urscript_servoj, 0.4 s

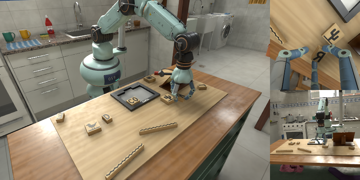R joints 0 46 63 0 62 -101, 626 -3 85, 1 0 -100, -18 98 0, 47, tips 0 -29 145, 29 14 146, -29 15 146. Torso joints 269. Base. Camera 943 -547 496, -64 55 -53, 66 75 -2
servoj([0.0050, 0.8074, 1.0963, -0.0002, 1.0844, -1.7559])
rq_move(171)
set_thumb([0.000, -0.029, 0.145])
set_index([0.029, 0.014, 0.146])
set_middle([-0.029, 0.015, 0.146])
set_torso([0.269])
set_base([0.000, 0.000, 0.0000])

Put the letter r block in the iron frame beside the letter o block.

servoj([0.0308, 0.6944, 1.3198, 0.0036, 0.9771, -0.9771])
rq_move(197)
set_index([0.024, 0.014, 0.145])
set_middle([-0.025, 0.015, 0.145])
